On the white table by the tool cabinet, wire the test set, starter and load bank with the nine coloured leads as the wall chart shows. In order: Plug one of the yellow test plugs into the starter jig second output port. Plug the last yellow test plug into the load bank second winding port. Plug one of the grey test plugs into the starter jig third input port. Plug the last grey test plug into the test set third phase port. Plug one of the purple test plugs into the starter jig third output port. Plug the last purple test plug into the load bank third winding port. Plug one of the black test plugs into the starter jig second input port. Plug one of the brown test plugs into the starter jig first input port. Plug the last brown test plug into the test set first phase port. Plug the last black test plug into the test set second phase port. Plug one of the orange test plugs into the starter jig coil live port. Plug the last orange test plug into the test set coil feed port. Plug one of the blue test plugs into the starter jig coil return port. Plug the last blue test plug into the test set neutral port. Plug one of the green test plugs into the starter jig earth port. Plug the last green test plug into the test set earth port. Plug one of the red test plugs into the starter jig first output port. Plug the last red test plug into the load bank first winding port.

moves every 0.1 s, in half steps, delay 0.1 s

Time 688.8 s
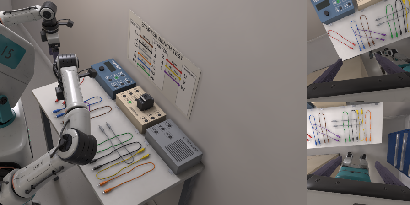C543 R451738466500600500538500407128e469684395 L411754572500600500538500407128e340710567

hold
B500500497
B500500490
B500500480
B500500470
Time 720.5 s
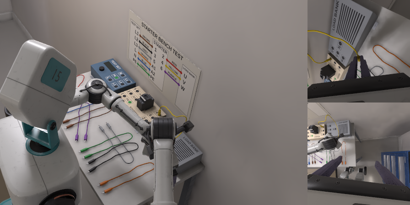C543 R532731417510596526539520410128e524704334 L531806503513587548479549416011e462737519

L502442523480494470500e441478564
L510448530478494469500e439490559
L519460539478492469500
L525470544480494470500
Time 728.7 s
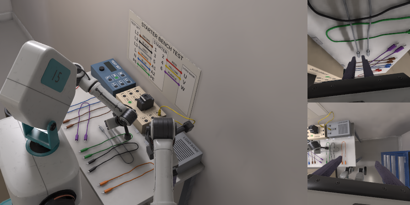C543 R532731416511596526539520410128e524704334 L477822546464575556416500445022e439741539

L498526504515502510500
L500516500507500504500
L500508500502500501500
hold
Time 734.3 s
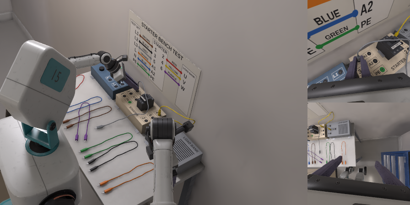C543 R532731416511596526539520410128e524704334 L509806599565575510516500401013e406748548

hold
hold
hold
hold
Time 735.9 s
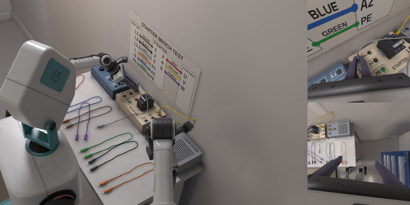C543 R532731416511596526539520410128e524704334 L509809599565575510516500401013e406749548

L502496501
L502496501500500500500
hold
hold
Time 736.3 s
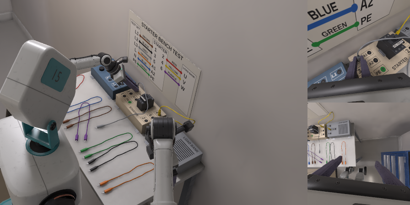C543 R532731417510596525539520410128e524704334 L509808599565575510516500401013e406749548

L502496501501500498510
L502496501501500498506
hold
hold
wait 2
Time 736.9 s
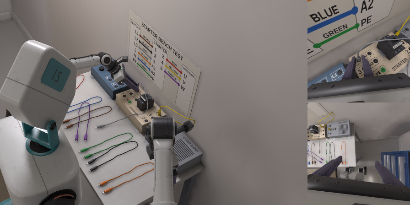C543 R532731416511596526539520410128e524704334 L510808599566575510516500401019e406749548

L494492499498500504500
L487472498497498510500
L481450493498496517500e504462504
L472434488496496525500e509446505
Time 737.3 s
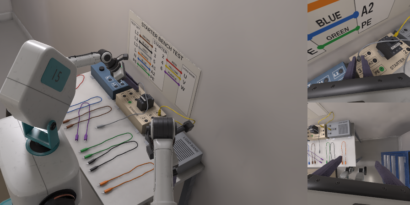C543 R532731417510596525539520410128e524704334 L508804599562578510517500401019e406747548

L465432476494496530500e514446503
L457444461493494537500e516458499
L455464444492494538500e514464498
L452486431492494538500
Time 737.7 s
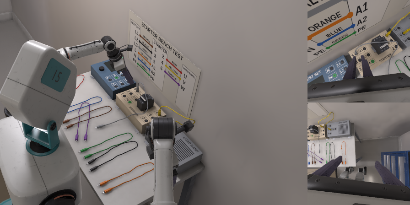C543 R532731416510596525539520410128e524704334 L499790591538592508521500402019e408735548

L452502427490494538503
L455516426490496538500
L459528426490496538500
L463538427490494538500
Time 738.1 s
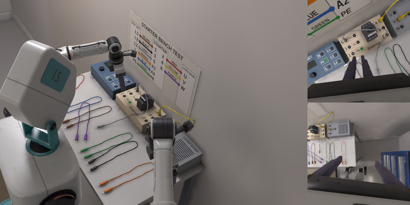C543 R532731417511596525539520410128e524704334 L490791577515599504525500403022e410732548

L469548433487494538500
L473558437487494538500
L478564442488494537500e554514487
L479566444488494537500
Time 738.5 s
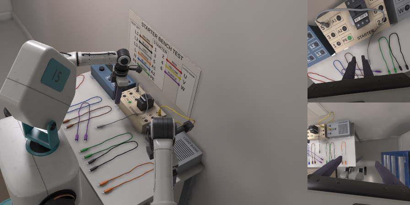C543 R532731417511596525539520410128e524704334 L483804562484599495530500405022e421735546

L481564448487494534500
L482560451488496532500
L484548461490496529500
L489534472491496522500
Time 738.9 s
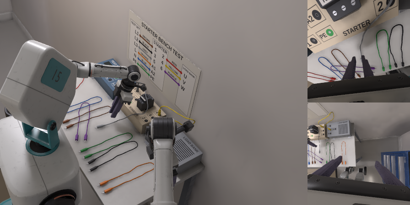C543 R532731417511596525539520410128e524704334 L479815552463592487533500406022e431740542

L493522483495498513500
L497510492
L501500498500500500500
hold
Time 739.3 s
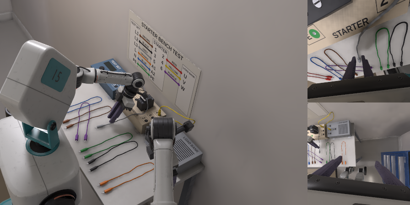C543 R532731417511596526539520410128e524704334 L478819549455588484535500406022e438744539

hold
hold
L477502493496500507500
L452504485495498515500
L444512483494496517500
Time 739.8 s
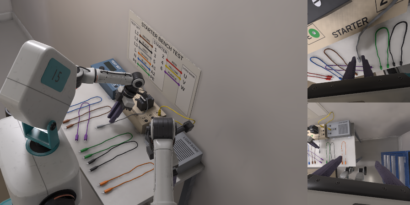C543 R532731416510596526539520410128e524704334 L476819548454587483535500406022e437745539

L452518485494496517500
L468526488494498517500
L486530493494498517500
L496526498494498513500
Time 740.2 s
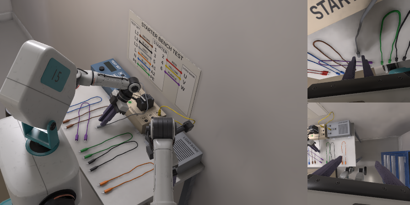C543 R532731417511596526539520410128e524704334 L466823545444580478537500407022e435748540

L500518500
hold
L500502500502502501500
L500500500502500501478
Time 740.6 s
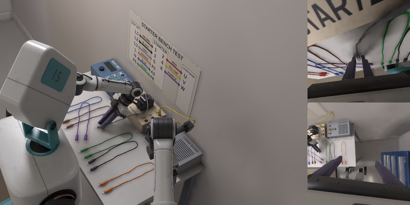C543 R532731417511596526539520410128e524704334 L466827545439575475538500407022e440752537

L500500500500500500500
hold
hold
hold
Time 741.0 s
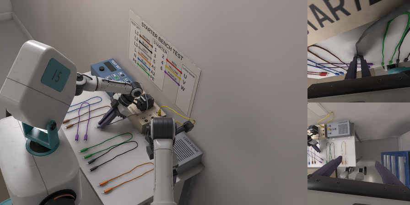C543 R532731417511596526539520410128e524704334 L466827545439575475537500407013e440752537

hold
L502482505504498493500e481476515
L503462513506498483500
L504448527510496476500
L507442544512494472500
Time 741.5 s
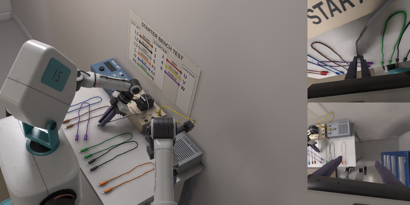C543 R532731417510596526539520410128e524704334 L466823546444579477538500407013e436748540

L511442557514494469500
L513448563514494467500
L512452564515494465500
L511452566515494465500
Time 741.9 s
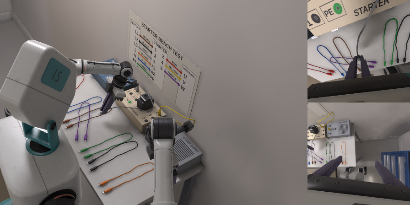C543 R532731417510596526539520410128e524704334 L468811557465592484542500409013e421739546

L511454566517496466500
L512454564516496468500
L511454564516494468500e445482503
L509454563519494467500
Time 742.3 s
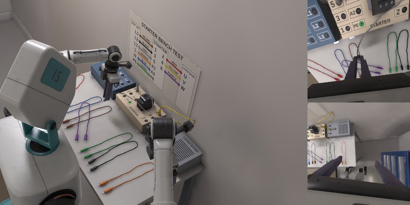C543 R532731417510596526539520410128e524704334 L471800573493600496546500411013e405734548

L511456564519494467500
L511458564519494467500
L513460563519494467500
L515462564519494467500
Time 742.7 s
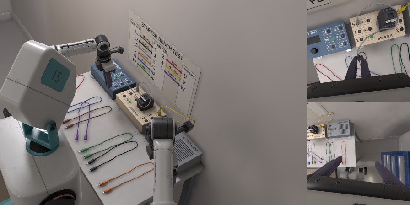C543 R532731416510596526539520410128e524704334 L473791585515599508549500413013e396733548

L519470565519494467500
L521480564521494468500
L524498559521494468500
L523520552521494468500
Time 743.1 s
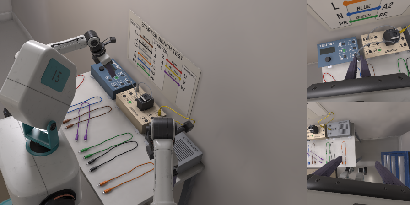C543 R532731417510596526539520410128e524704334 L477785599537590523553500415013e387735547

L514548534520494470500
L503568513517496475500
L496568498513496479500
L496558496509498487500
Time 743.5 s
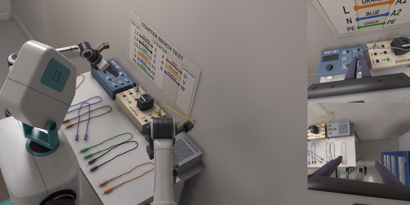C543 R532731417510596526539520410128e524704334 L480795607555574538557500418013e377740545

L497542496504500493500
L499530497502500496500
L500518500
L500514500
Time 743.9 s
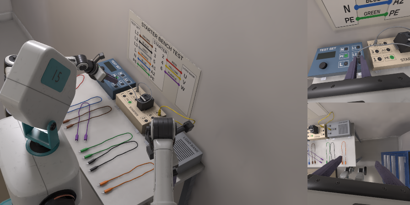C543 R532731417510596526539520410128e524704334 L480803606559570541557500418013e375741544

L500516500499500502500
L498518499
L497514501
hold
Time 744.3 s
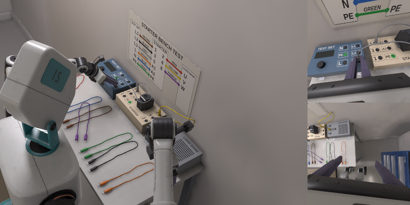C543 R532731416511596526539520410128e524704334 L480806606559570541557500418013e376742544

hold
hold
L497516501498500504500
L496526500497498505500e513496506
L493538501496498507500
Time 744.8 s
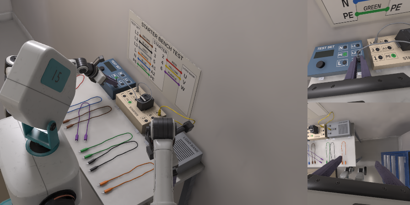C543 R532731416511596526539520410128e524704334 L480807606559570541557500418013e376742544

L491546500493500510500
L489540499
hold
L492528498496500507500
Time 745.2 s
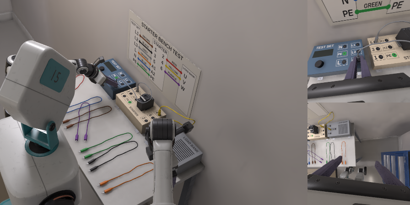C543 R532731416511596526539520410128e524704334 L480808606559570540557500418013e377741545

L496514500498500504500
L498506499499500502500
L500498500
L500498500500500500500
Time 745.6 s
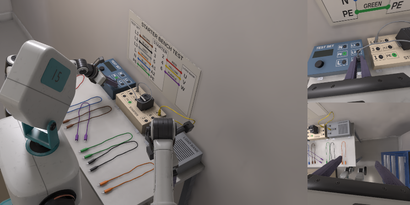C543 R532731416510596526539520410128e524704334 L480808606559570541557500418013e376741545

hold
hold
L500498500500500500510
L500498500500500500506
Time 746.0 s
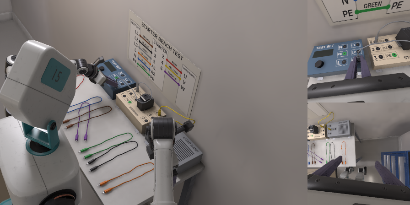C543 R532731417510596526539520410128e524704334 L480808606559570540557500418013e376741545

hold
hold
L500496500500498500500
L496480496498496504500
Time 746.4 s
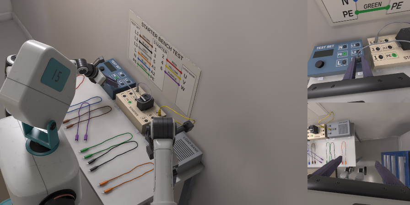C543 R532731417511596526539520410128e524704334 L480808606559570541557500418019e376741545

L489460490495492509500
L483446485488488514500
L479440480484482519500
L479442471483480521500
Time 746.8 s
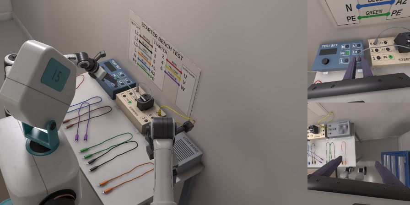C543 R532731416511596526539520410128e524704334 L476797603548578540565499424019e376739545

L481450461480478521500
L489470445478478522500
L499490435478478522503
L500508433477478520500
